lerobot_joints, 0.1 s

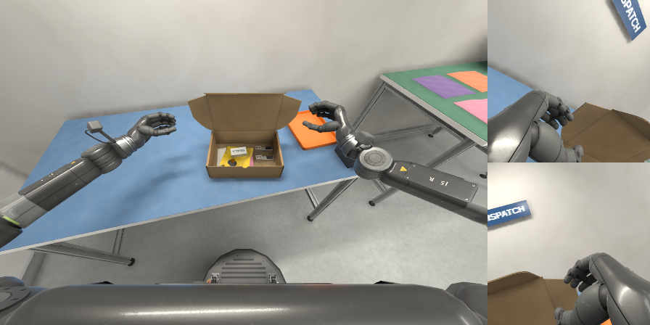R joints 52 73 -71 121 -43 -30 172, 517 -215 1059, 59 75 -31, 78 -41 47, 40, tips 15 20 124, 21 74 125, 4 74 125, -12 75 121, -28 77 109. L joints 28 67 -41 101 -2 10 151, 529 252 1016, 30 -94 -13, -95 -29 -6, 40, tips 15 -20 124, 21 -74 125, 4 -74 126, -13 -75 122, -28 -77 110. Torso joints 309. Base. Head 0 52. Camera 80 0 1391, 60 0 -80, 0 -100 0
{"right_j1.pos": 52.1, "right_j2.pos": 73.0, "right_j3.pos": -71.1, "right_j4.pos": 120.5, "right_j5.pos": -43.4, "right_j6.pos": -30.0, "right_j7.pos": 171.6, "right_grip.pos": 41, "right_thumb_x.pos": 15.0, "right_thumb_y.pos": 19.5, "right_thumb_z.pos": 124.2, "right_index_x.pos": 20.9, "right_index_y.pos": 74.0, "right_index_z.pos": 125.4, "right_middle_x.pos": 4.4, "right_middle_y.pos": 74.4, "right_middle_z.pos": 124.9, "right_ring_x.pos": -12.3, "right_ring_y.pos": 74.6, "right_ring_z.pos": 121.4, "right_little_x.pos": -27.8, "right_little_y.pos": 76.6, "right_little_z.pos": 109.1, "left_j1.pos": 27.9, "left_j2.pos": 67.1, "left_j3.pos": -40.8, "left_j4.pos": 101.1, "left_j5.pos": -2.4, "left_j6.pos": 10.5, "left_j7.pos": 151.4, "left_grip.pos": 41, "left_thumb_x.pos": 15.2, "left_thumb_y.pos": -19.6, "left_thumb_z.pos": 123.9, "left_index_x.pos": 20.8, "left_index_y.pos": -74.1, "left_index_z.pos": 125.1, "left_middle_x.pos": 4.0, "left_middle_y.pos": -74.2, "left_middle_z.pos": 125.5, "left_ring_x.pos": -12.7, "left_ring_y.pos": -74.9, "left_ring_z.pos": 121.8, "left_little_x.pos": -27.8, "left_little_y.pos": -76.6, "left_little_z.pos": 109.6, "t1.pos": 308.8, "forward.pos": 0.0, "left.pos": 0.0, "turn_left.pos": 0.0, "pan.pos": 0.0, "tilt.pos": 51.6}

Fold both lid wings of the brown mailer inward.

{"right_j1.pos": 33.1, "right_j2.pos": 69.7, "right_j3.pos": -48.8, "right_j4.pos": 116.5, "right_j5.pos": -44.9, "right_j6.pos": -20.4, "right_j7.pos": 172.8, "right_grip.pos": 41, "right_thumb_x.pos": 15.1, "right_thumb_y.pos": 19.4, "right_thumb_z.pos": 124.2, "right_index_x.pos": 20.9, "right_index_y.pos": 74.1, "right_index_z.pos": 125.4, "right_middle_x.pos": 4.4, "right_middle_y.pos": 74.4, "right_middle_z.pos": 125.0, "right_ring_x.pos": -12.2, "right_ring_y.pos": 75.3, "right_ring_z.pos": 121.3, "right_little_x.pos": -27.9, "right_little_y.pos": 76.4, "right_little_z.pos": 109.1, "left_j1.pos": 27.9, "left_j2.pos": 65.2, "left_j3.pos": -39.8, "left_j4.pos": 99.1, "left_j5.pos": -2.5, "left_j6.pos": 11.4, "left_j7.pos": 150.7, "left_grip.pos": 41, "left_thumb_x.pos": 15.3, "left_thumb_y.pos": -19.4, "left_thumb_z.pos": 123.9, "left_index_x.pos": 20.8, "left_index_y.pos": -74.3, "left_index_z.pos": 125.1, "left_middle_x.pos": 4.0, "left_middle_y.pos": -73.6, "left_middle_z.pos": 125.1, "left_ring_x.pos": -12.8, "left_ring_y.pos": -74.7, "left_ring_z.pos": 121.8, "left_little_x.pos": -27.8, "left_little_y.pos": -76.4, "left_little_z.pos": 109.6, "t1.pos": 309.1, "forward.pos": -0.1, "left.pos": 0.2, "turn_left.pos": 0.0, "pan.pos": 0.0, "tilt.pos": 51.6}
